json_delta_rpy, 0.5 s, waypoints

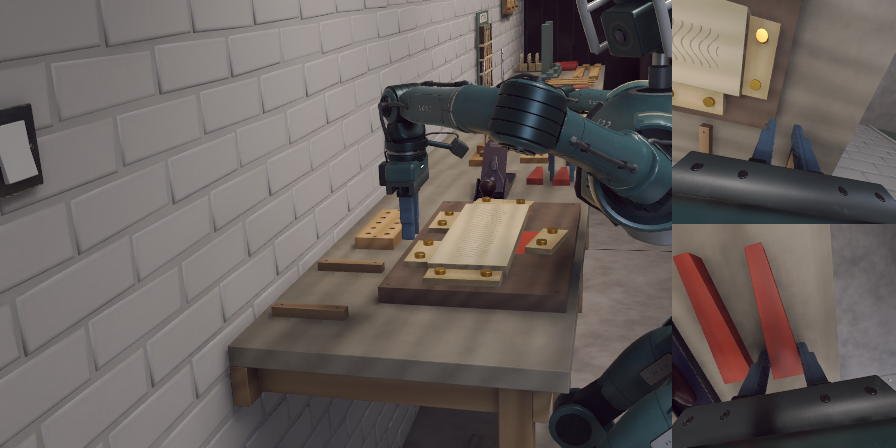R 226 -691 18, 0 0 -100, -100 0 0, 39. L 420 246 139, -1 -1 -100, 0 100 -1, 22. Base. Camera 114 1540 523, 31 -91 -27, -95 -30 -6

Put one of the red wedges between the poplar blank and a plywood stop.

{"right": {"position": {"x": -1.2, "y": 11.8, "z": 70.0}, "rotation": {"roll": -0.4, "pitch": 0.1, "yaw": 2.5}, "grip": 0.25}, "left": {"position": {"x": -0.2, "y": 0.1, "z": -0.1}}, "base": {"forward": 0.0, "left": -0.2, "turn_left": 0.0}}
